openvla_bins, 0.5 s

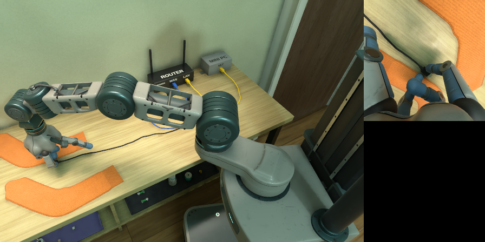R -450 135 923, -2 69 73, -93 26 -27, 84, tips 0 -126 135, 18 0 157, 0 -23 98, -18 0 157. Base. Camera 1551, 2 -69 -73

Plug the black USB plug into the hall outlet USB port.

128 132 132 128 128 128 133 128 128 128 128 128 128 128 128 128 128 128 128 128 128 128
